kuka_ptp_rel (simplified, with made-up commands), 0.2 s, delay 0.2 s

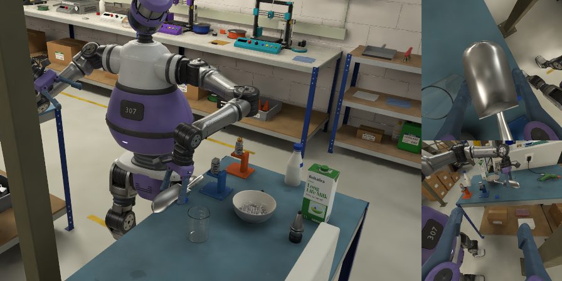R joints 48 30 -21 109 -77 84 -5, 449 -89 1217, -4 91 -41, 90 -15 -42, 100. L joints 87 58 -93 78 -84 74 -6, 576 401 1008, 13 -17 -98, -44 -90 9, 73. Torso joints 318. Camera 1609 898 1762, -85 -31 -44, -37 93 5

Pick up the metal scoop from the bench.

R: PTP_REL {A1 -0.35, A2 0.08, A3 0.01, A4 0.27, A5 -0.11, A6 -0.13, A7 -0.12}
L: PTP_REL {A1 -2.74, A2 -5.28, A3 1.42, A4 -8.70, A5 2.84, A6 -3.71, A7 0.80}
L: GRIP(63.4)
SET_torso({t1 2.3})
